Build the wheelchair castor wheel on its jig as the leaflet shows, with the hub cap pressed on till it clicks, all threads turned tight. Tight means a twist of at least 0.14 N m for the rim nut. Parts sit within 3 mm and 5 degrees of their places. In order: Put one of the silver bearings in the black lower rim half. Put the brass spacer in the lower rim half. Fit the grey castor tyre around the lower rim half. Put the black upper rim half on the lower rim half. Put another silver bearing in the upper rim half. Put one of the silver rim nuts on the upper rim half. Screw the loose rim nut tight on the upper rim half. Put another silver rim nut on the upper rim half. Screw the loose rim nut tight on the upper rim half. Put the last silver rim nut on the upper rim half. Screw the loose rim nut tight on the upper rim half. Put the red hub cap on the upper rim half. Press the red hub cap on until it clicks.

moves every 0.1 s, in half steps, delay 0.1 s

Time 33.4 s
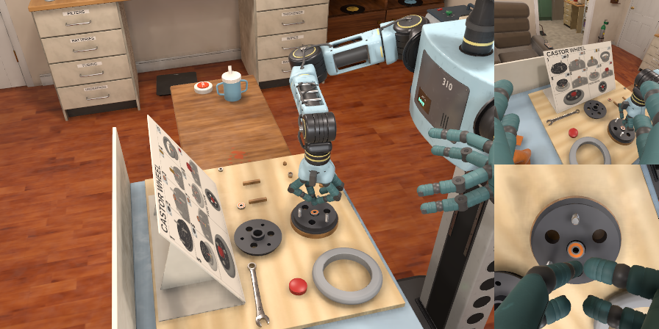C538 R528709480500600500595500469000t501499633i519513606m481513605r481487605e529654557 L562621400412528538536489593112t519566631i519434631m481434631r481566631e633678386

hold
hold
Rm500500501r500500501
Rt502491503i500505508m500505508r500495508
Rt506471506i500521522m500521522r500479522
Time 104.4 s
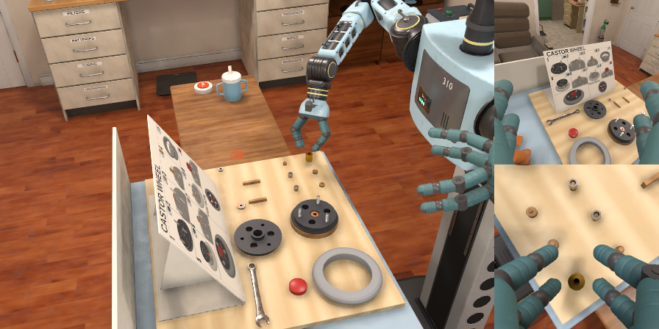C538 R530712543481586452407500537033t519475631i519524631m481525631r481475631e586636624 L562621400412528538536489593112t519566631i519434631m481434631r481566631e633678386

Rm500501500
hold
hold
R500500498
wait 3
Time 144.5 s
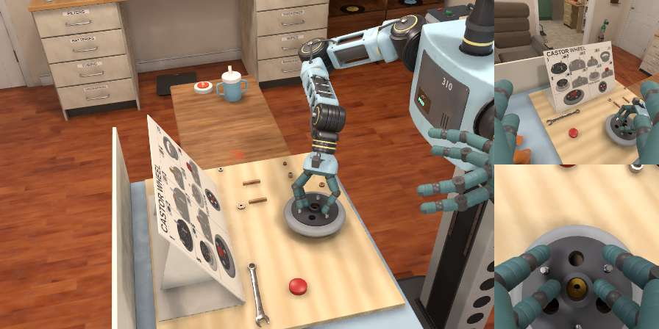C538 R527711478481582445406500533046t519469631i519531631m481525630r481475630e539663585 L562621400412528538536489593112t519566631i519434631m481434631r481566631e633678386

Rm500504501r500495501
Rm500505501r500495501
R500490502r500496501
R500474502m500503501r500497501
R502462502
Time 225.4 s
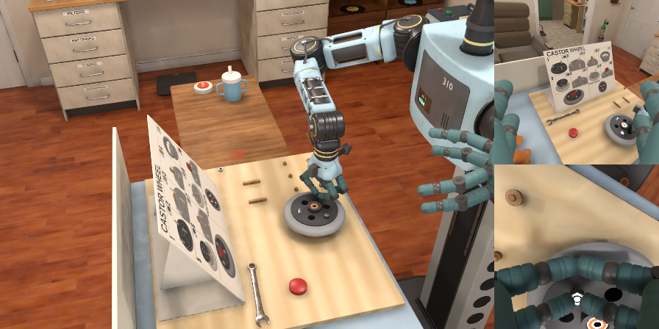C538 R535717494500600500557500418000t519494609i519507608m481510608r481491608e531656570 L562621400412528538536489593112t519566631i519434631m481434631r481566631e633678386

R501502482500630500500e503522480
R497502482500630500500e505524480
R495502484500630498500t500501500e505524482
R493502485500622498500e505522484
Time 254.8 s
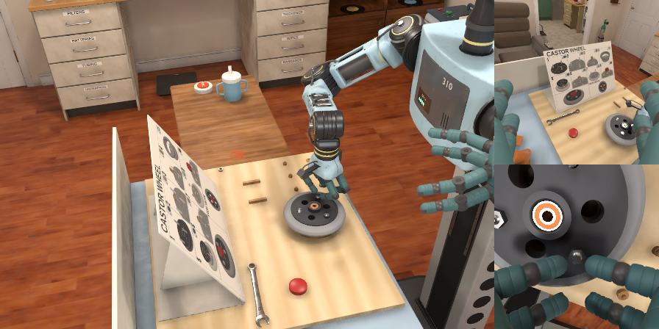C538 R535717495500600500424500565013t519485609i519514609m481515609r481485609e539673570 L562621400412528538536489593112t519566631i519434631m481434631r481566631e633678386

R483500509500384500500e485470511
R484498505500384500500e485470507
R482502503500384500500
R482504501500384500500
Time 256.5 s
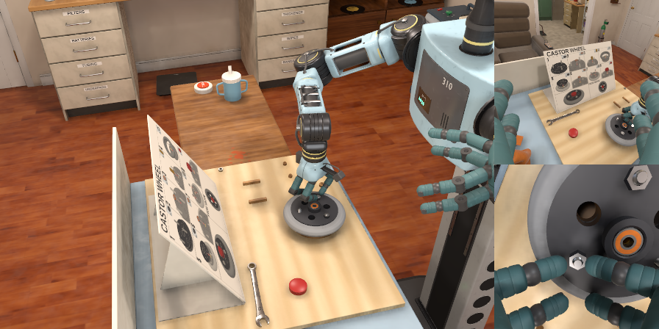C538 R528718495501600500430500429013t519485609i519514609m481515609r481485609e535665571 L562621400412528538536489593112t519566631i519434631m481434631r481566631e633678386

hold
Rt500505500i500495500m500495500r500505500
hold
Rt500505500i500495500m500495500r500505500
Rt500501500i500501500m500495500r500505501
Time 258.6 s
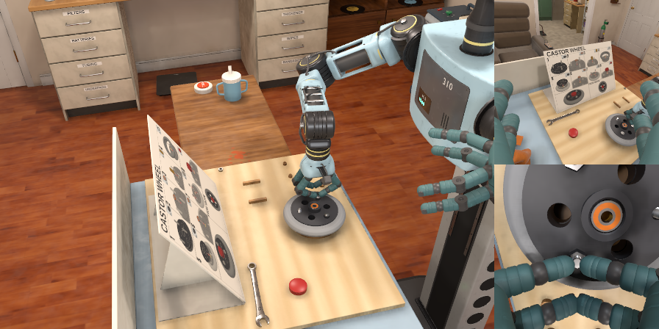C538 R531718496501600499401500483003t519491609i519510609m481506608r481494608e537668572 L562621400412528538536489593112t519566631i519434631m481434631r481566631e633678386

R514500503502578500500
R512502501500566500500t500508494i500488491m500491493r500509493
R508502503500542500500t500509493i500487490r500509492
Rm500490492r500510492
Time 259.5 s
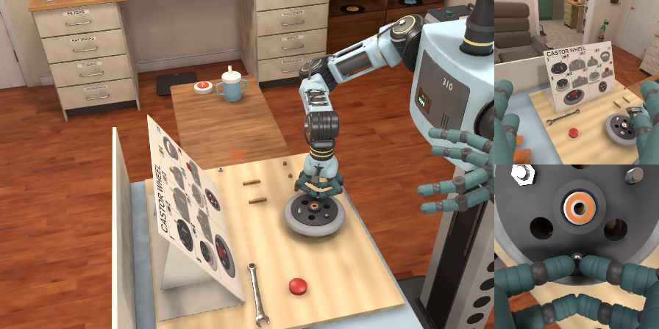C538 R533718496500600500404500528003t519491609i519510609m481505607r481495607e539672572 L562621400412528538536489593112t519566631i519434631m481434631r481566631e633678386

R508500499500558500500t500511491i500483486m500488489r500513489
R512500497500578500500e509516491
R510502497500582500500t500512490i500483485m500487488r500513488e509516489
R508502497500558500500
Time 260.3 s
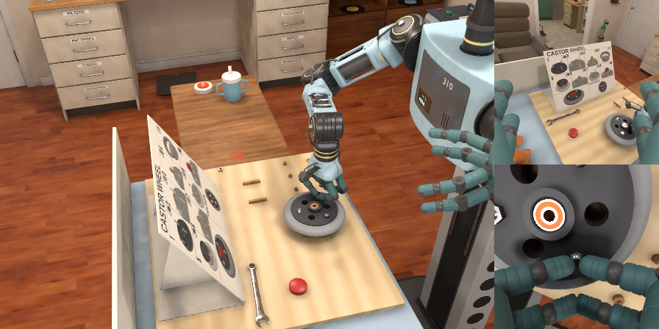C538 R535718494500600500431500573003t519491609i519510609m481505607r481495607e541675570 L562621400412528538536489593112t519566631i519434631m481434631r481566631e633678386

hold
R502502502500516500500t500514487i500480480m500484484r500516484
R504502498500544500500
R506500494500568500500t500515487i500479479m500483483r500517483
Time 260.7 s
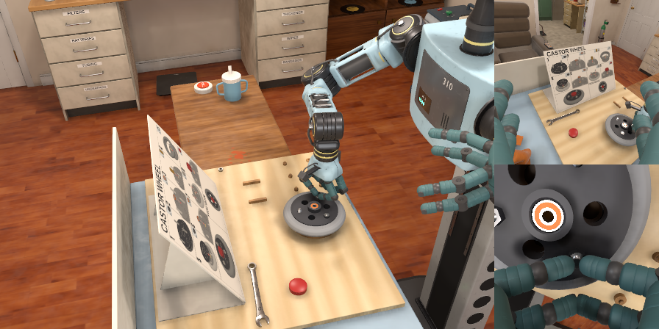C538 R535718494500600500435500576003t519491609i519510609m481505607r481495607e541675570 L562621400412528538536489593112t519566631i519434631m481434631r481566631e633678386

R507500492500580498500
R504500494500570500500t500515486i500478478m500483482r500517482
R502502498500544500500
Rt500516485i500478477m500482481r500518481
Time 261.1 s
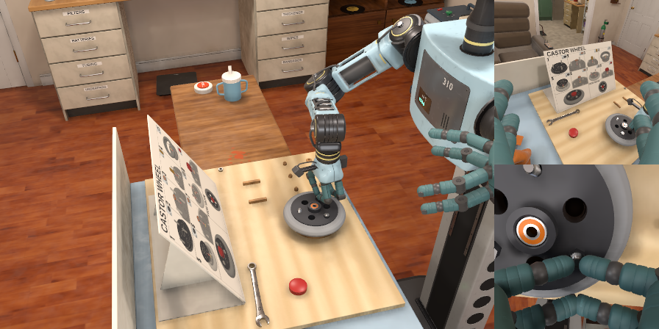C538 R536718492500600500474500596003t519491609i519510609m481505607r481495607e543680567 L562621400412528538536489593112t519566631i519434631m481434631r481566631e633678386

Ri500477475m500482480r500518480
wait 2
Rt500509493i500486489m500489491r500511491
Rt500501500i500501500m500500501r500500501
Rt500498500i500502500m500502500r500498500
Rt500495500i500505500m500504499r500496499
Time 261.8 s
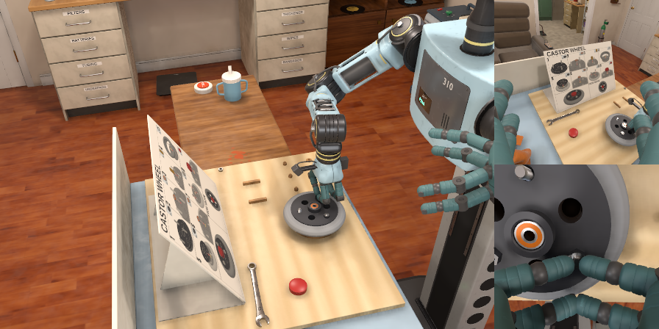C538 R536718492500600500476500597003t519491609i519510609m481505608r481495608e543680567 L562621400412528538536489593112t519566631i519434631m481434631r481566631e633678386

Rt500493500i500506500m500507499r500493499
R502500502t500494500i500504500m500507500r500493500
Rt500496500m500505501r500495501
Rt500501500m500503501r500497501
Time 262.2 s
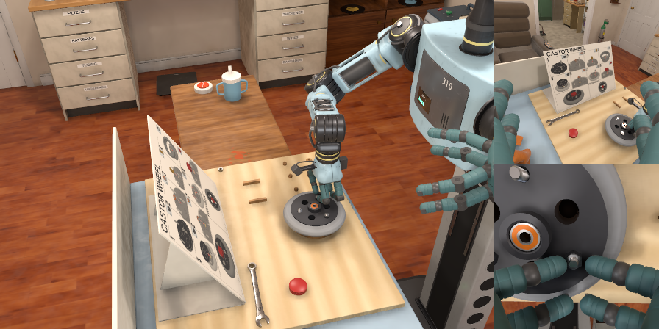C538 R536718493500600500476500597014t519484609i519515609m481512607r481488607e543680567 L562621400412528538536489593112t519566631i519434631m481434631r481566631e633678386

Rm500502501
Rr500499501
hold
hold
R499492508500462500500i500499500
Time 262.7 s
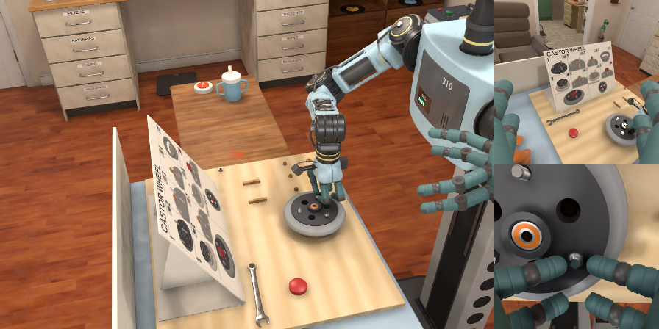C538 R536718493500600500476500597014t519485609i519515609m481515609r481485609e543680567 L562621400412528538536489593112t519566631i519434631m481434631r481566631e633678386

R495486514500422500500m500500501e481470517
R493488518498394500500e476462522
R489492517498386500500
R487496515500384500500
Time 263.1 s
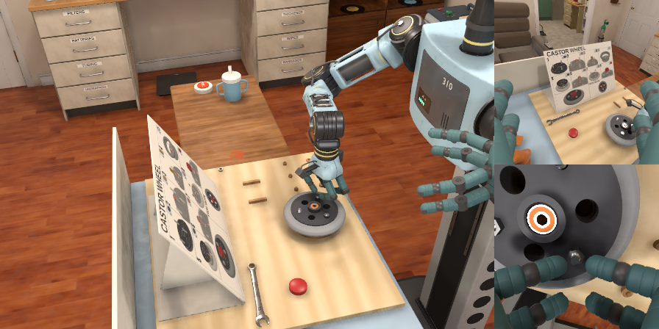C538 R535717494500600500437500577013t519485609i519515609m481515609r481485609e541676569 L562621400412528538536489593112t519566631i519434631m481434631r481566631e633678386

R485498511500384500500
R483500509500384500500
R484500505500384500500
R482502503500384500500
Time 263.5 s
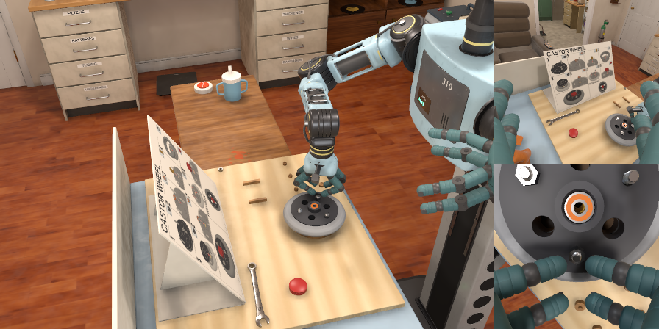C538 R532716496500600500401500510013t519485609i519515609m481515609r481485609e538670572 L562621400412528538536489593112t519566631i519434631m481434631r481566631e633678386

R484504501500384500500e484470499
R484508497500384500500
R484508495500390500500
R490506495500422500500
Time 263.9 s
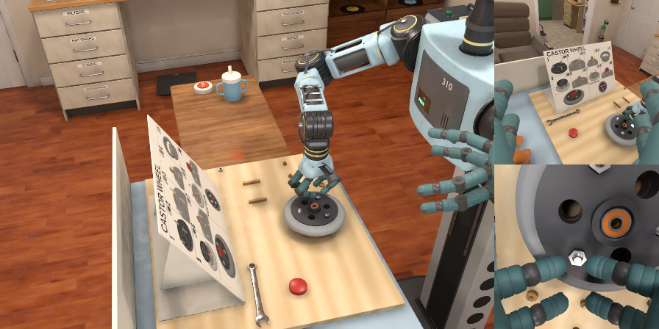C538 R529718496500600500413500451013t519485609i519515609m481515609r481485609e536666572 L562621400412528538536489593112t519566631i519434631m481434631r481566631e633678386

hold
R500500500498486500500
hold
hold
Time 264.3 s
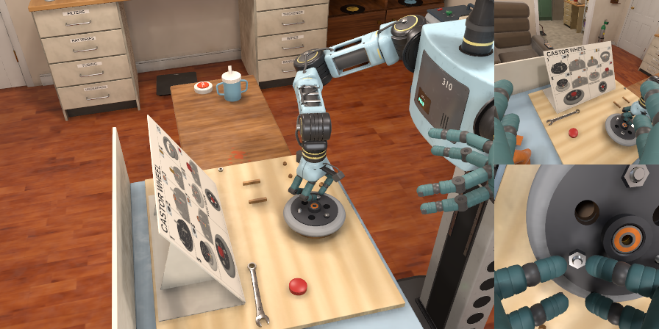C538 R528718495500600500428500430013t519485609i519515609m481515609r481485609e535665571 L562621400412528538536489593112t519566631i519434631m481434631r481566631e633678386

hold
Rt500505500i500495500m500495500r500505500
hold
Rt500505500i500495500m500495500r500505500
Rt500505500i500500499m500495500r500505500
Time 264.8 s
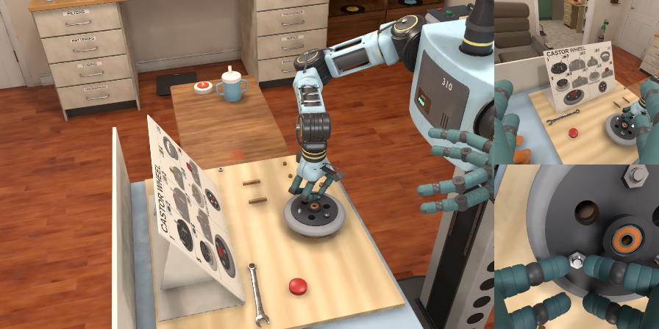C538 R528718495500600500428500430007t519489609i519512609m481512609r481488609e535665571 L562621400412528538536489593112t519566631i519434631m481434631r481566631e633678386

Rt500499500i500501500m500495500r500505500
Rt500499500m500495500r500505500
Rt500504498i500494497m500495496r500504497
Rt500507496i500491494m500493493r500506494
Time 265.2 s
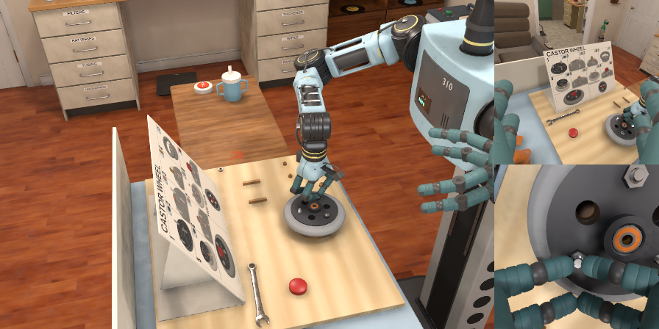C538 R528718495500600500428500431003t519491609i519511608m481506610r481494609e535665571 L562621400412528538536489593112t519566631i519434631m481434631r481566631e633678386

R504500504500516500500t500505497i500493496m500495495r500504495
R508500507500546500500r500504496
R512500507500572500500i500492495m500495496
R514500507500586500500t500506496r500505496
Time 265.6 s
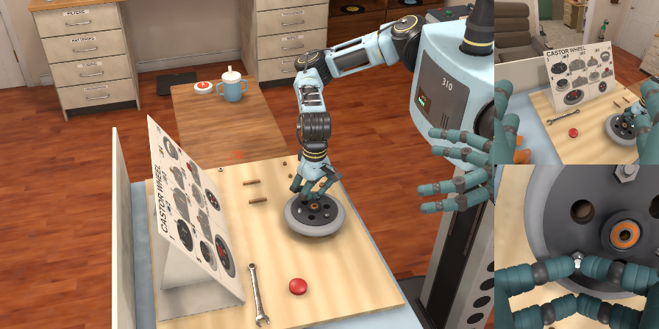C538 R529718495500600500418500442003t519491609i519511609m481506608r481494607e535665571 L562621400412528538536489593112t519566631i519434631m481434631r481566631e633678386

R514500507500574500500i500491494m500494495r500506496
R508500505500546500500
Rt500507495i500490493m500493494r500507495
hold
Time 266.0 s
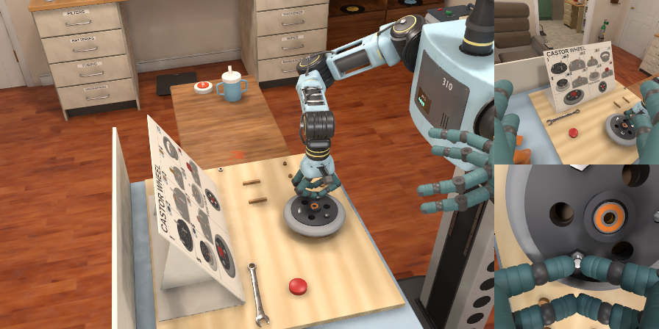C538 R530718496500600500402500478003t519491609i519510609m481505608r481494607e537669572 L562621400412528538536489593112t519566631i519434631m481434631r481566631e633678386

Rt500508495i500489492m500492494r500508494
hold
R502500502500506500500t500508494i500487491m500491493r500509493
R506500502500532500500
R510502503500560500500t500509493i500486490m500490492r500510492e504508498
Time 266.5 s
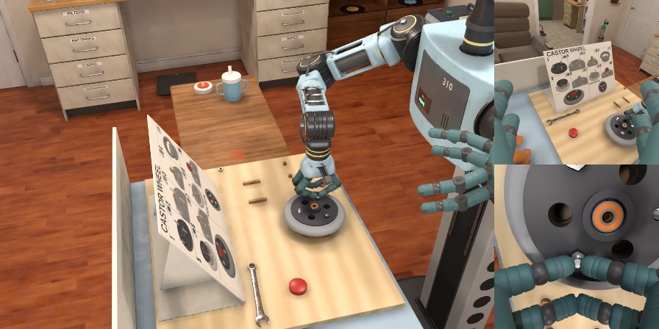C538 R530718496500600500402500481003t519491609i519510609m481505607r481495607e537669572 L562621400412528538536489593112t519566631i519434631m481434631r481566631e633678386

R514502501500580500500
R514502501500584500500t500510492i500486488m500489491r500511491
R510502501500560500500
R506502502500532498500t500511491i500485487m500488489r500511490
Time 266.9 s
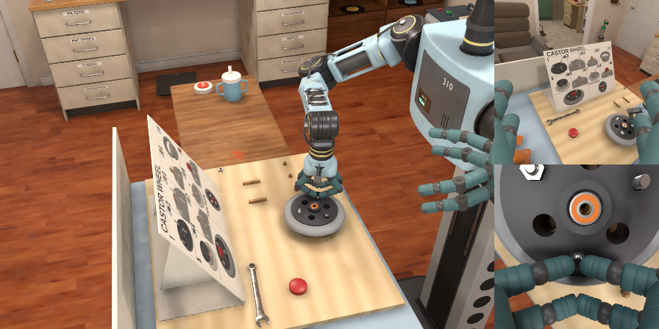C538 R533718496500600499403500524003t519491609i519510609m481505607r481495607e538671572 L562621400412528538536489593112t519566631i519434631m481434631r481566631e633678386

hold
Ri500484486m500487489r500512489
hold
Rt500512490i500483485m500487488r500513489
R502500502500514500500i500482484m500486487r500514488
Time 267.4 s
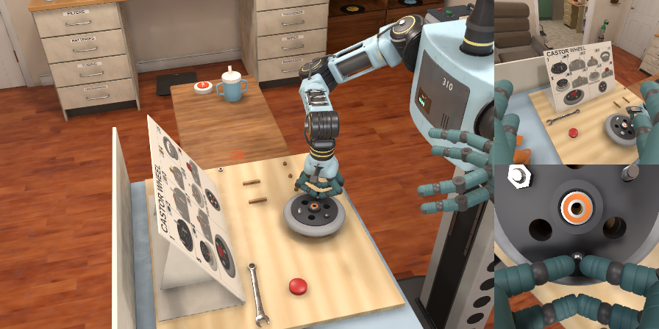C538 R533718496500600499405501532003t519491609i519510609m481505607r481495607e539672572 L562621400412528538536489593112t519566631i519434631m481434631r481566631e633678386

R506500500500538500500
R510502499500560500500t500513489i500481483m500485486r500514487
R510502497500572500500
R508500497500562500500t500514488i500481482m500485485r500515486
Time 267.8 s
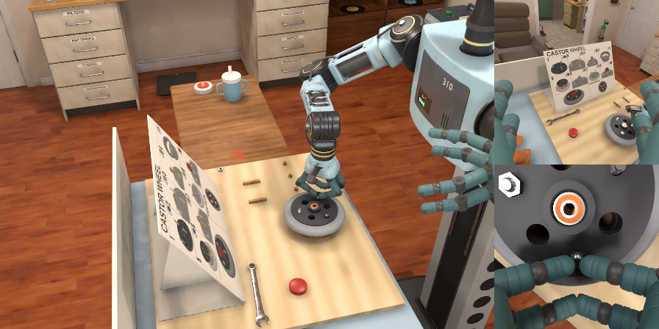C538 R534718495500600499415500553003t519491609i519510609m481505607r481495607e540674571 L562621400412528538536489593112t519566631i519434631m481434631r481566631e633678386

R506500500500538500500i500480481m500484484r500515485
R502500502500518500500
Rt500515486i500479479m500483483r500516484
hold
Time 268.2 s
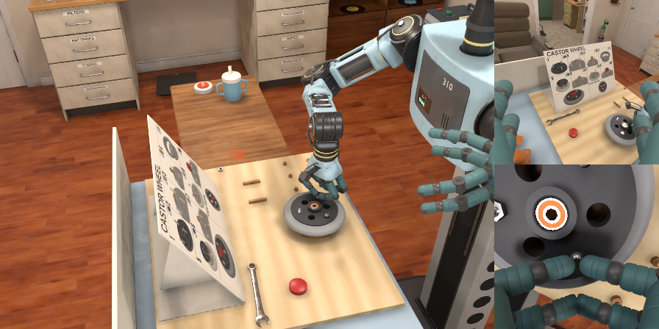C538 R535718495500600499429500570003t519491609i519510609m481505607r481495607e541676570 L562621400412528538536489593112t519566631i519434631m481434631r481566631e633678386

Ri500479478m500483482r500517483
Rt500512490i500482485m500486487r500514488
Rt500504497i500493495m500495496r500505496
Rt500499500i500501500m500501500r500499500
Rt500497500i500504500m500503500r500497500
Rt500495500i500506500m500505500r500495500
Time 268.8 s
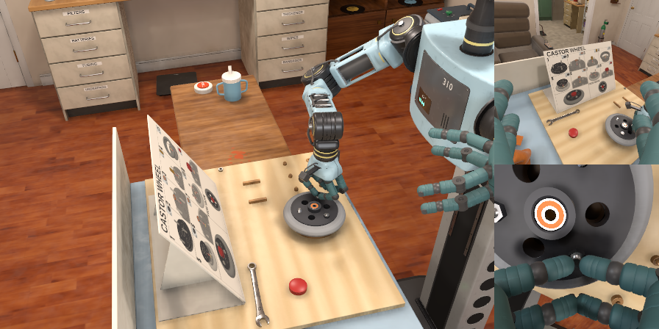C538 R535718495500600499430500571003t519490609i519510609m481506608r481494607e541676570 L562621400412528538536489593112t519566631i519434631m481434631r481566631e633678386

Rt500494500i500504500m500507500r500493500
Rt500496500i500502500m500506501r500494501
Rt500499500m500505501
Rr500497501
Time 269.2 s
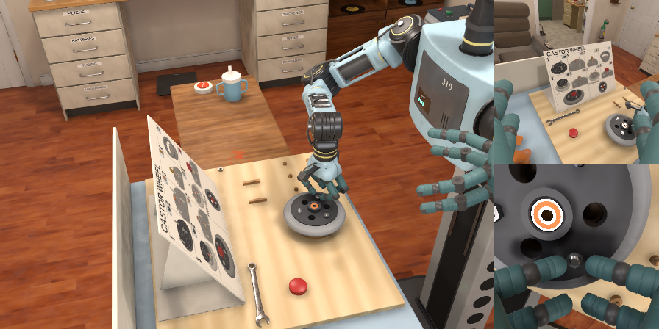C538 R534718495500600500430500571014t519485609i519515609m481512608r481488608e541676570 L562621400412528538536489593112t519566631i519434631m481434631r481566631e633678386

R502500502
Rr500499501
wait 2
R502486502t500496500i500505500m500505500r500495500
R500474506500496500500
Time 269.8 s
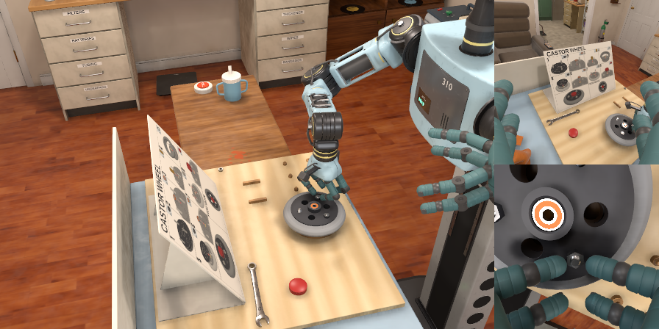C538 R535718495500600500430500571014t519485609i519515609m481515609r481485609e541676570 L562621400412528538536489593112t519566631i519434631m481434631r481566631e633678386

R483476519500484500500
R463490538500466500500
R440500562500446500500t500499500e496464556
R422506579500430500500e499456568
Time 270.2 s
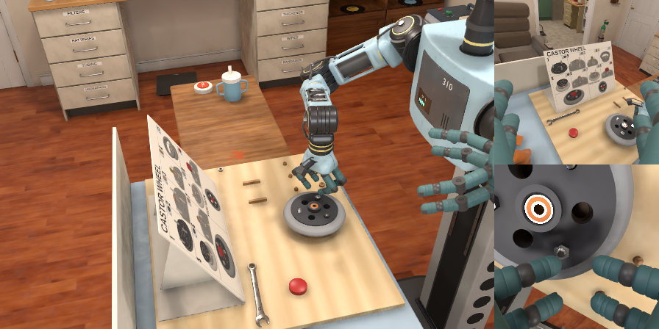C538 R531715498500600500421500562022t519481609i519520609m481520609r481480609e540674572 L562621400412528538536489593112t519566631i519434631m481434631r481566631e633678386

R410506590500420500500
R405506594500416500500
R405506594500414502500
R405506594500414502500
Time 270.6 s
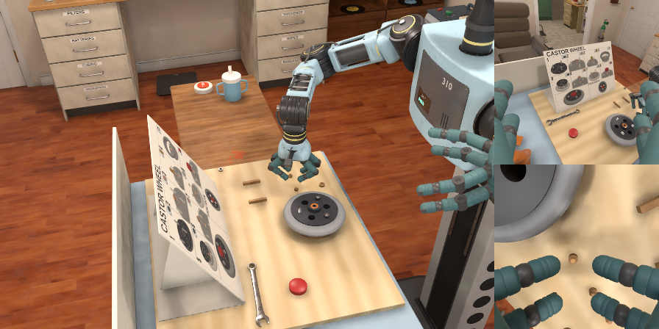C538 R515716513501600500402501519023t519480609i519520609m481520609r481480609e541666584 L562621400412528538536489593112t519566631i519434631m481434631r481566631e633678386

R405506594500412502500
R405506594500412500500
R405506596500412502500
R403506594500414502500
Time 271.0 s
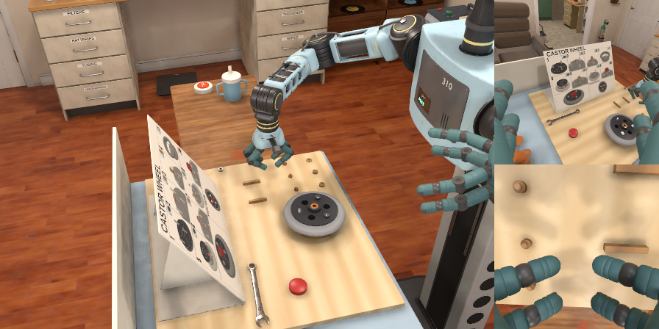C538 R496718532501600500408501462023t519480609i519520609m481520609r481480609e543660592 L562621400412528538536489593112t519566631i519434631m481434631r481566631e633678386

R398508583500412502500
R393508569502416502500
R387510546502440502500
R386510522502468502500
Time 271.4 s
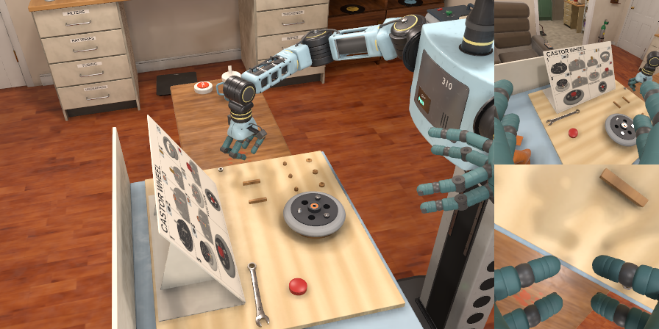C538 R480719543501600500433501426023t519480609i519520609m481520609r481480609e541658591 L562621400412528538536489593112t519566631i519434631m481434631r481566631e633678386

R402510503
R426506493
R459502491
R482500495
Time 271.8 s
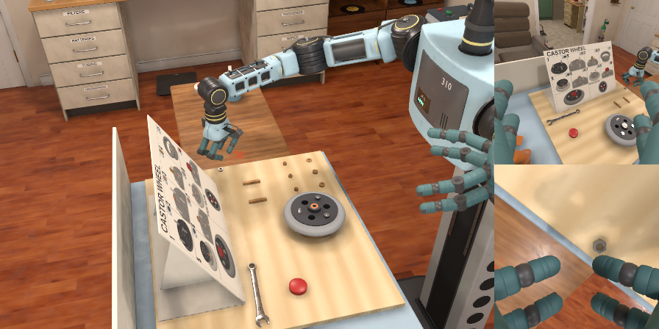C538 R463721545502600500439501421023t519480609i519520609m481520609r481480609e533657575 L562621400412528538536489593112t519566631i519434631m481434631r481566631e633678386

hold
hold
hold
hold
hold
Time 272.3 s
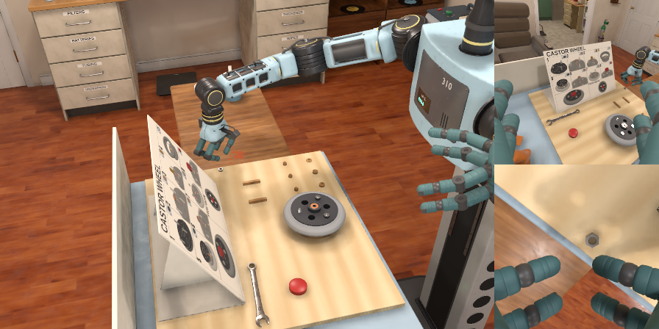C538 R463721545501600500439501421023t519480609i519520609m481520609r481480609e533657574 L562621400412528538536489593112t519566631i519434631m481434631r481566631e633678386

hold
R504498498
hold
hold
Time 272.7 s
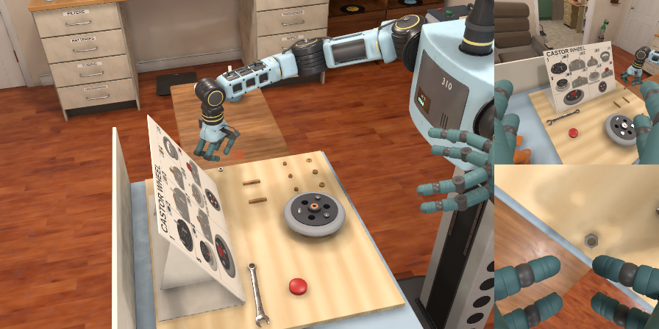C538 R463721544501600500439501421023t519480609i519520609m481520609r481480609e533657574 L562621400412528538536489593112t519566631i519434631m481434631r481566631e633678386

hold
R497514490498498502500
R491530479
R491542479
R495542486500498500500
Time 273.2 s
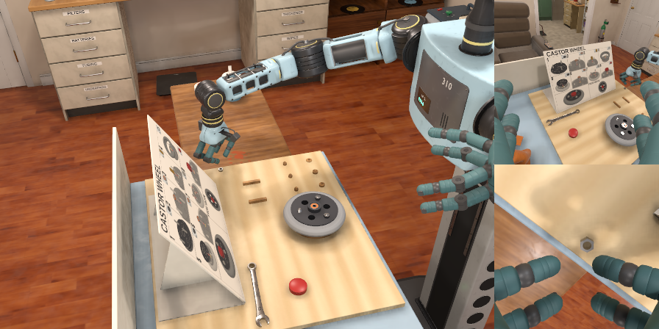C538 R462723542500600500440500420023t519480609i519520609m481520609r481480609e532658571 L562621400412528538536489593112t519566631i519434631m481434631r481566631e633678386

R498536494
R502526500
R502516502
hold
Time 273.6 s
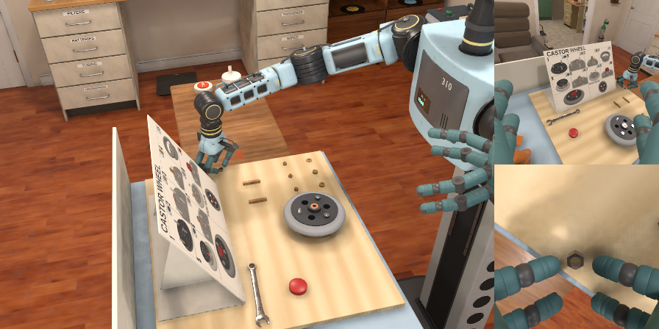C538 R461730540501600500441500420023t519480609i519520609m481520609r481480609e532660566 L562621400412528538536489593112t519566631i519434631m481434631r481566631e633678386

hold
hold
R502498502m500500501
R502492502
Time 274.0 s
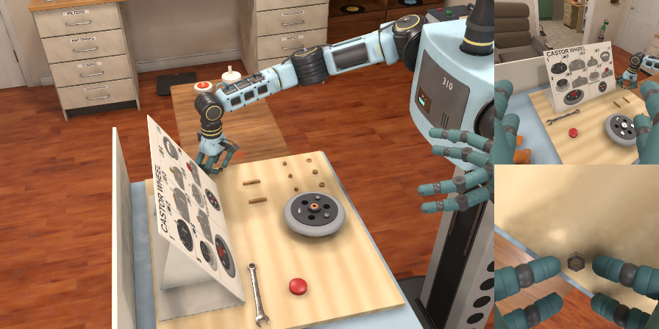C538 R461730541500600500441500420023t519481609i519520609m481520608r481480609e532660565 L562621400412528538536489593112t519566631i519434631m481434631r481566631e633678386

hold
R502492500
hold
R504496502
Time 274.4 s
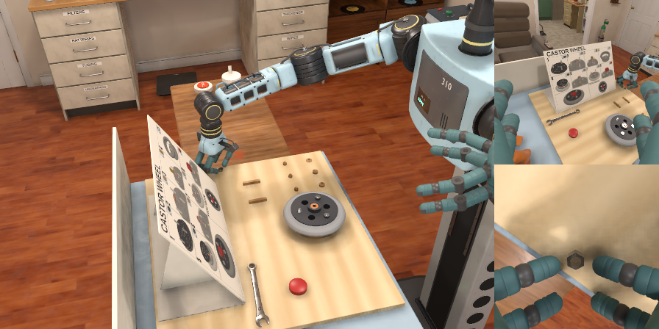C538 R461729540500600500441500420023t519480609i519520609m481520609r481480609e532660566 L562621400412528538536489593112t519566631i519434631m481434631r481566631e633678386

hold
hold
hold
hold
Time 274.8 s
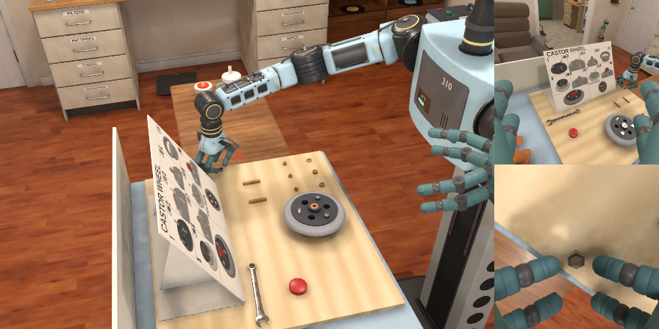C538 R461729541500600500441500420023t519480609i519520609m481520609r481480609e532660567 L562621400412528538536489593112t519566631i519434631m481434631r481566631e633678386

Rt500505500i500495500m500495500r500505500
hold
Rt500505500i500495500m500495500r500505500
Rt500505500i500495500m500495500r500505500
Rt500505500i500495500m500495500r500505500
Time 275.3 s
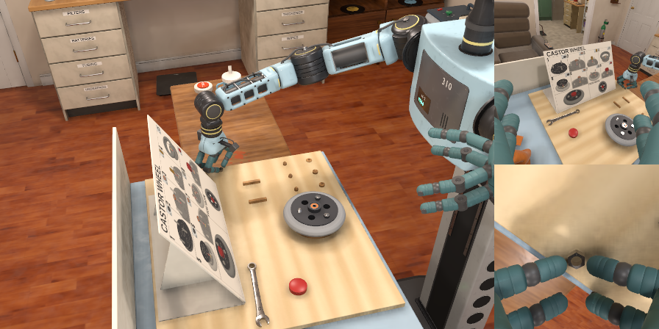C538 R461729541500600500441500420011t519486609i519514609m481514609r481486609e532660567 L562621400412528538536489593112t519566631i519434631m481434631r481566631e633678386

Rt500505500i500495500m500495500r500505500
Rt500505500i500495500m500495500r500505500
Rt500501500i500500501m500495500r500505500
Rt500499500i500501500m500495500r500505500
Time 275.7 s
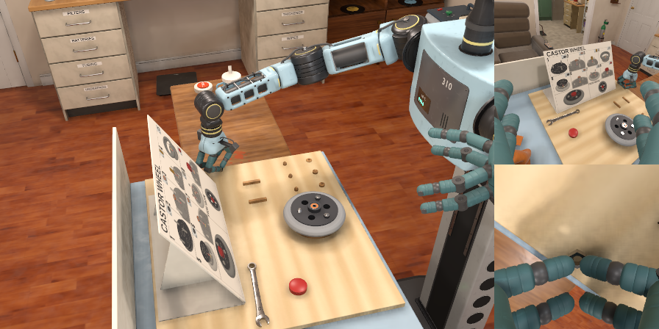C538 R461729541500600500441500420003t519491610i519510610m481508609r481492609e532659567 L562621400412528538536489593112t519566631i519434631m481434631r481566631e633678386

Rt500501499i500499499m500499499r500500499
Rt500503498i500496497m500498497r500502498
Rt500505497i500494496m500496495r500504496
Ri500492496m500495496r500505496
hold
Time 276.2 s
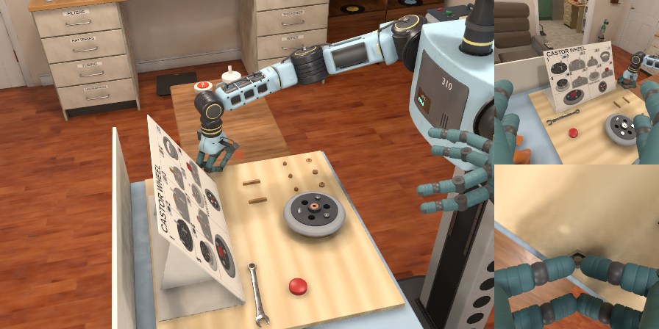C538 R461729541500600500441500420003t519491609i519510609m481506607r481494607e532660567 L562621400412528538536489593112t519566631i519434631m481434631r481566631e633678386

hold
R502498502
R502496502
R502490502
R502484502
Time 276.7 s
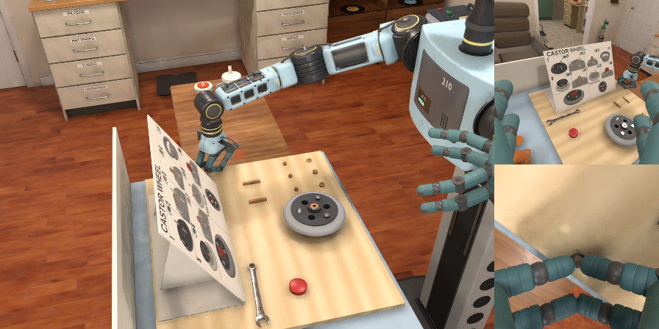C538 R461729541500600500441500420003t519491609i519510610m481506607r481494607e532659567 L562621400412528538536489593112t519566631i519434631m481434631r481566631e633678386

R502474500
R502468500e497482510
R502474500
hold
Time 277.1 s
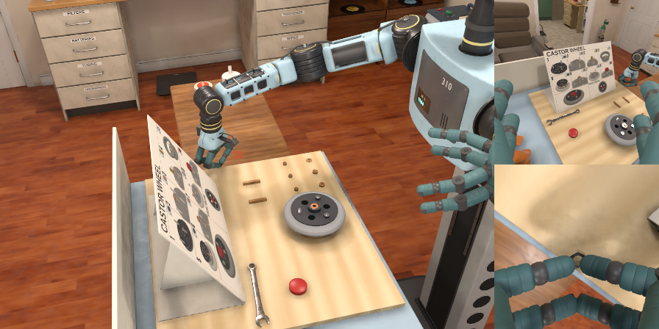C538 R461724540500600500441500420003t519491609i519510610m481506607r481494607e532658568 L562621400412528538536489593112t519566631i519434631m481434631r481566631e633678386

hold
hold
R504500502
Ri500492493
hold
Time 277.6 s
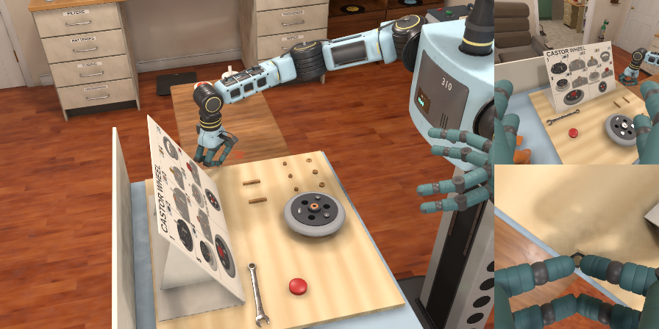C538 R461724540500600500441500420003t519491609i519510610m481506607r481494607e531657569 L562621400412528538536489593112t519566631i519434631m481434631r481566631e633678386

hold
R524490506
R547484509
R582480510500498500500
